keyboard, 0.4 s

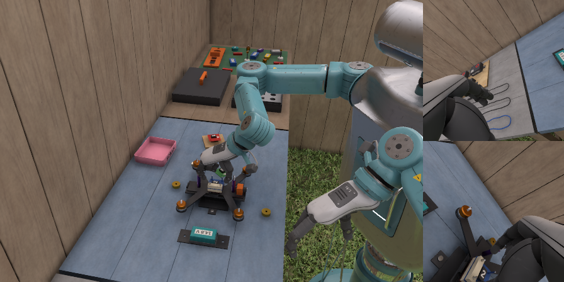R 15 647 781, 3 98 20, -98 -1 20, 33, tips 15 14 124, 15 79 125, 6 44 74. L 207 517 444, 0 100 0, 97 0 25, 96, tips 15 12 123, 21 -106 124, 4 -106 125. Base. Camera 744, 0 55 83, 100 -1 0

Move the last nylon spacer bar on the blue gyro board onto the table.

R> f19
